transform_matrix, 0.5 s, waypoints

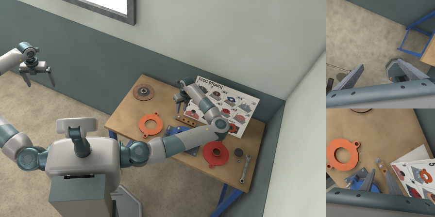R 503 -533 109, -2 0 -100, 35 -94 -1, 40. L 596 324 269, 0 0 -100, 0 -100 0, 128. Base. Camera -464 -218 1442, 59 -12 -80, -8 -99 8
right matrix: 0.938 0.347 -0.016 0.503 0.347 -0.938 0.003 -0.533 -0.014 -0.008 -1.000 0.109; gripper: 0.040
left matrix: 1.000 0.001 -0.003 0.596 0.001 -1.000 0.000 0.324 -0.003 0.000 -1.000 0.269; gripper: 0.128
base: 0.000 0.000 0.000

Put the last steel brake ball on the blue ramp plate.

right matrix: 0.938 0.347 -0.006 0.509 0.347 -0.938 0.000 -0.534 -0.006 -0.002 -1.000 0.027
left matrix: 1.000 0.001 -0.002 0.595 0.001 -1.000 -0.001 0.323 -0.002 0.001 -1.000 0.270
